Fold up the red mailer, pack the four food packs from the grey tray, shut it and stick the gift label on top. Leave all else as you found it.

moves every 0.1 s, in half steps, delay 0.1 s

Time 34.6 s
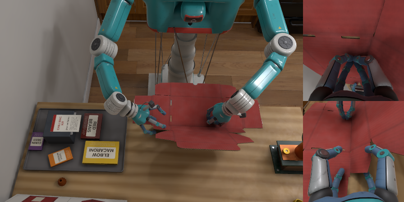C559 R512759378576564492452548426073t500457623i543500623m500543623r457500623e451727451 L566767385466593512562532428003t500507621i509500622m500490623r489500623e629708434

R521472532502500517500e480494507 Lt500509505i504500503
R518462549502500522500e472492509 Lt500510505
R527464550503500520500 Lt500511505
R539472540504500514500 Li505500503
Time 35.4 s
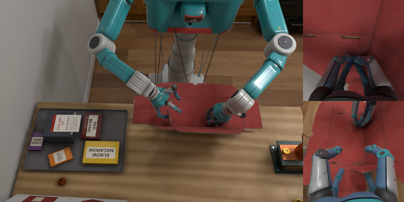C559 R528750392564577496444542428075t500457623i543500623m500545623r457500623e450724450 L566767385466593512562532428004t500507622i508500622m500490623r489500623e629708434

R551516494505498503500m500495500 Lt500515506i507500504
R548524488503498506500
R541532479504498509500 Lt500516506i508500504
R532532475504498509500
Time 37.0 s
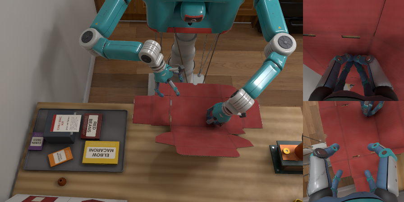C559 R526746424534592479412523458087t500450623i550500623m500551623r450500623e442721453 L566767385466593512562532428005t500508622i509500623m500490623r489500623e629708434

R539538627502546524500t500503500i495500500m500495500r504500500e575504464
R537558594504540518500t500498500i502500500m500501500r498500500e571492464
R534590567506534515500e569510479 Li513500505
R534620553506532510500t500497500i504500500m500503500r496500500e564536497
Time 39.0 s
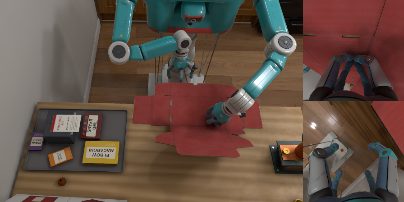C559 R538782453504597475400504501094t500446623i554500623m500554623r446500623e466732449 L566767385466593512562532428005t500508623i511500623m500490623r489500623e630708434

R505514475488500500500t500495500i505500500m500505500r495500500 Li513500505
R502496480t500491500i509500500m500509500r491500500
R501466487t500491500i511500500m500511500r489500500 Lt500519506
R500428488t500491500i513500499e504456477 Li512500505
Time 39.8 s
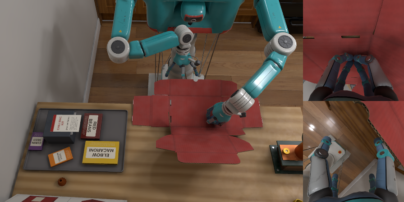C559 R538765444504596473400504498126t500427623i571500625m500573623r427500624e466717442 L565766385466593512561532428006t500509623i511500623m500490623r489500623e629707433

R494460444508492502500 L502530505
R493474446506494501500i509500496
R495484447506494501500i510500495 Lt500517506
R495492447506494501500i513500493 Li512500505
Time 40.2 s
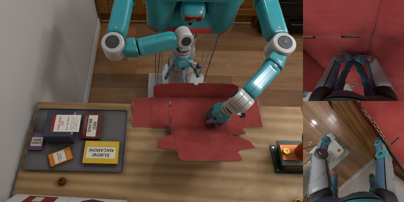C559 R537760435504598479400503494126t500427623i567500626m500573623r427500624e463712441 L565767384466593512561532428007t500510623i510500624m500490623r489500623e629708433

R495496451506494501500i515500492 Lt500516506
R496500461507496499500i516500492 Lt500515506
R497500473506498501500t500503501i506500498m500497501r503500501 Li512500504
R499500486t500507502i497500501m500491502r509500502
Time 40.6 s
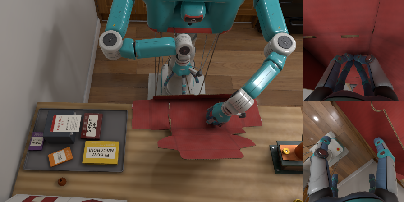C559 R536759427505599484401503490126t500427623i569500624m500573623r427500624e462710441 L565767384466593512561532428007t500510623i510500624m500490623r489500623e629708433

R500498500498502499500t500513504i485500504m500481505r519500505 Lt500514505
R503494520494504499500t500522504i470500503m500468504r532500504
R503490531493504501500t500520502i471500502m500470502r530500502
R503484527494502499500t500522500i468500497m500466497r534500497 Lt500513505i511500504
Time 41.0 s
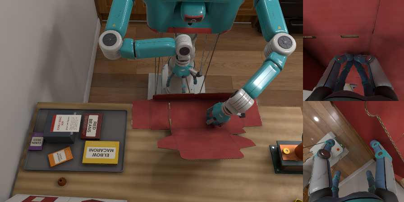C559 R536759429504598481400503492092t500445627i548500628m500550628r450500629e462710441 L565767384466593512561532428007t500510623i510500624m500490623r489500623e629708433

R497472517t500518497i475500493m500473493r527500493
R486454504502494501500t500529490i465500478m500464478r536500478
R474444493504486505500t500531485i473500480m500473480r528500480 Lt500512506
R468450484504484505500t500505499i510500502m500509502r491500502 L504526509501500498500
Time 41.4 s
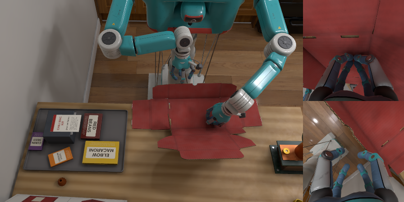C559 R534751432505598480401502489023t500474622i511500616m500511616r489500616e459705440 L565767384465593512561532428007t500510622i510500624m500490623r489500623e629708433

R459462470505484503500m500519510 L504526509497500498500
R450472442504482500500i519500510r481500510 L504526509492498498500t500512505i511500503
R443482413504482500500t500496502 L503526511489498499500i510500503
R442488394503482502500 L503526511488498498500
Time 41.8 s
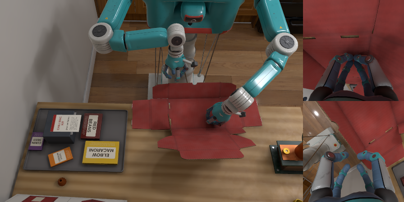C559 R524743422505599484403501476037t500474623i525500622m500525622r476500622e450700443 L565767385465594506562528427006t500510623i511500623m500490623r489500623e633707434

R454492394502478501500 L505524512485496498500
R470496410499474502500 L505524512482496499500t500511505
R488500427498470503500 L505524512479496500500t500511504
R502506439495462504500 L505522512479496500500i509500504
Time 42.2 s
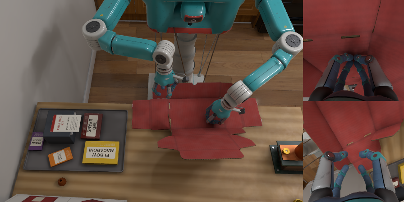C559 R515742399507599486410500457040t500473623i526500623m500526623r474500623e450697443 L565767385465593489564515425007t500510623i511500623m500490623r489500623e640707436

R513510448493456505500 L506522510484496500500
R523516458490452506500 L504522509489496499500t500510504
R526518469491456504500 L503520506492498498500i510500505
R516508484495476502500 L503520506498498499500t500509504
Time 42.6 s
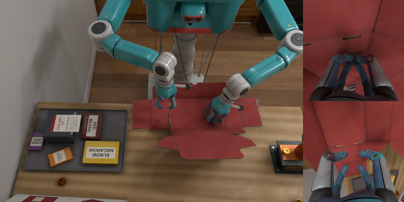C559 R519745390508598483427494432040t500473623i526500623m500526623r474500623e456698440 L565767386465591478566507425007t500511623i510500622m500490623r489500623e644707437

hold
Lt500508503i511500505
hold
R500500500 Lt500507503
Li512500506
R499500502
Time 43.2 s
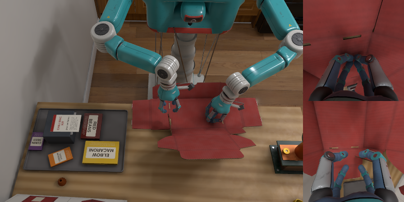C559 R520746389509598482432493427040t500473623i526500623m500526623r474500623e456698440 L565767386465591477566507425008t500511624i509500622m500490623r489500623e644707437

Lt500506503
R500500500 Li513500506
L503520504
Lt500505502i514500505
R501500498502500501500t500502500i498500500m500498500r502500500
R502512480510498506500t500503499i496500499m500496499r504500499
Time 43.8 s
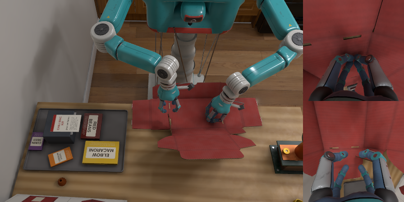C559 R520746389509598482432493427039t500474623i526500623m500526623r474500623e457698440 L565767386465591477566507425008t500511624i509500623m500490623r489500623e644707437

R506528457520496509500t500502500i499500500m500499500r501500500 Lt500504502i515500506
R506536460521498507500t500503499i496500499m500497499r504500499
R503536479514500503500t500500501i500500501m500500501r500500501
R499532490506500501500t500502499i496500499m500496499r504500499 Lt500504501i516500506
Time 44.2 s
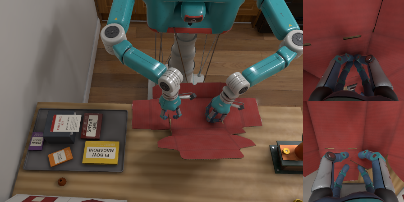C559 R521753383504600495433499426034t500477623i523500622m500524622r477500623e469700437 L565767386465591477566507425008t500511624i509500623m500490623r489500623e644707437

R500528496t500500501i500500501m500500501r500500501 Lt500503501
R501516498502500501500t500505500i496500500m500496500r504500500
Rm500497501r504500501
Rt500505500i496500500m500496500r505500500 Li517500506
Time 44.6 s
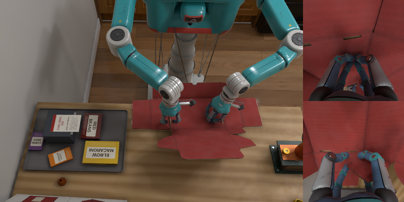C559 R520758382503600498433501426029t500479623i521500623m500522623r479500623e471702437 L565767386465591477566507425008t500511623i508500623m500490623r489500623e644707437

Rt500505500i496500500m500495500r505500500 Lt500502501
Rt500505500i496500500m500495500r506500500 Li518500506
Rt500505500i495500500m500495500r505500500
Rt500505500i495500500m500495500r506500500 Lt500501501
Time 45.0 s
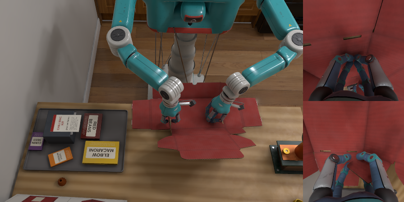C559 R520758382503600498433501426018t500485623i517500623m500517623r485500624e471702437 L565767386465591477566507425008t500511623i509500623m500490623r489500623e644707437

Rt500505500i495500500m500495500r506500499 Li519500506
Rt500505500i495500500m500495500r506500499
Rt500505500i495500500m500495500r506500500
Rt500500499i495500500m500494500r501500500 Lt500501501
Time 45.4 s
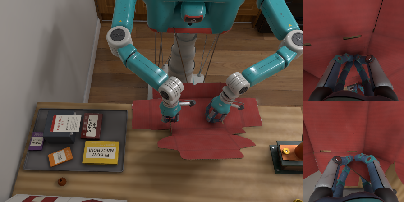C559 R520758382503600498433501426007t500490623i512500623m500511623r490500624e471702437 L565767386465591477566507425008t500511623i509500622m500490623r489500623e644707437

Rt500499500i495500500m500494500 Li519500507
Rt500504498i496500498m500496498r506500497 Lt500500501i520500507
Rt500510495i489500493m500489493r514500492
Rt500515492i483500488m500483488r521500488
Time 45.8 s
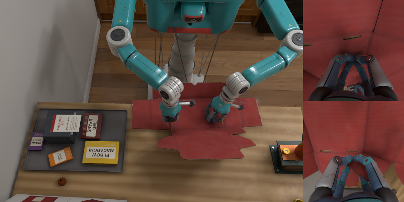C559 R520758382503600498433501426004t500491623i509500623m500509624r491500624e471702437 L565767386465591477566507425007t500510624i509500623m500490623r489500623e644707437

Rt500515491i481500487m500481486r521500486 Lt500501500
Rt500514492m500482487r520500487 Li520500507
Rm500482488 Lt500501500i521500507
Lt500500499
Lt500500499
Lt500500501i522500507
R502498501497500501500 Lt500500501
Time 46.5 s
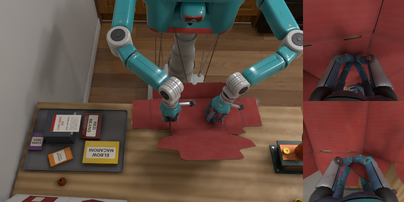C559 R521758382503600498433500426002t500493623i508500622m500508623r492500623e471702437 L565767386465591477566507425007t500510623i508500622m500490623r489500623e644707437

R504500505494506503500 Li523500508
R508504507489512508500 Li523500508
R512506511482516513500 Li524500508
R516510513476522514500
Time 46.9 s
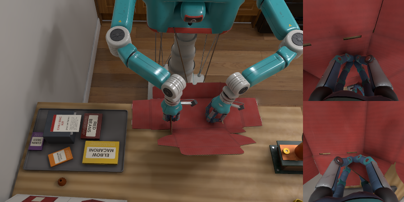C559 R522759383497599489428490432002t500493623i508500622m500508623r492500623e470702438 L565767386465591477566507425006t500510623i508500622m500490623r489500623e644707437

R517514514474528513500
R518514512474530510500 Li525500508
R517516510473530508500
R518516508472532505500i483499489r519499488e520520502 Li526500508
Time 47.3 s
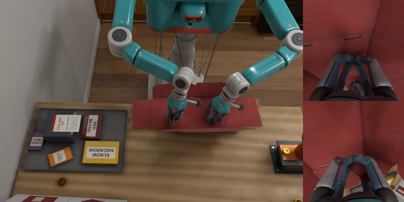C559 R525762385485594471416472453002t500493623i508500622m500508623r492500623e472703437 L565767386465591477566507425006t500510623i508500622m500490623r489500623e644707437

R518516505473532503500
R517514503475532500500i483499489r519499488 Lt500501500
R512514502477528496500i483499489r519499488 Li527500508
R511514501481522496500i483499489r519499488
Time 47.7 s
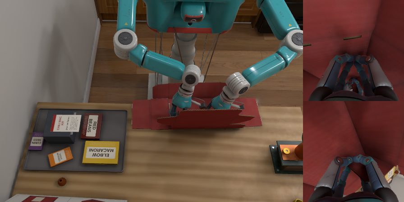C559 R529765386475586456408465483002t500493623i508500622m500508622r492500623e477707438 L565767386465591477566507425007t500510623i508500622m500490623r489500623e644707437

R506512501488512498500i482499489m499482489r519499488
R503514502497506498500i482498489m499482489r519498488 Li528500508
R502518501i482498489r519498488 Lt500501501
R502524501i482498488m499482488r519498488 Li529500508
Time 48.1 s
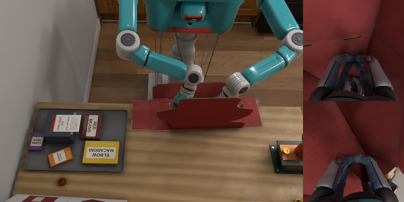C559 R529766386473584453407464489001t500493623i508500622m500508623r492500623e478708438 L565767386465591477566507425007t500510623i508500622m500490623r489500623e644707437

Rr520500487
hold
Li530500508
hold
L503518504t500503500i533500507m500498500r498500500
L504508505t500509500i538500506m500494500r494500500
L510494508t500506500i536500507m500498500r498500500
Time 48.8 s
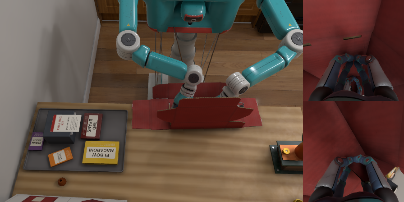C559 R529766386473584453407464489001t500494622i508500622m500508622r492500623e478708438 L565767386465591477566507425011t500513623i511500623m500488623r488500623e644707437

L523482517499502497500t500509500i543500503m500491500r491500500
L536472529497506494500t500505500m500494500r494500500
L550470530493508492500t500508500i534500497m500489500r489500500
R499524502 L561472522491512491500t500505500i517500497m500494500r494500500
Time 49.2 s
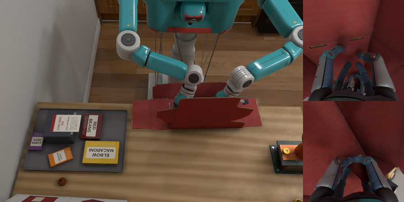C559 R529766386473584453407464489001t500494622i508500622m500508622r492500623e478708438 L573761391468591476563502423027t500522623i549500626m500481623r480500623e652702440

L570476514491518491500t500508500i490500497m500489500r490500500
L578480507492522489500t500508500i480500498m500490500r491500500
L583484503491524488500t500515500i488500499m500484500r484500500
L584488501491526491500t500518500i503500499m500481500r481500500
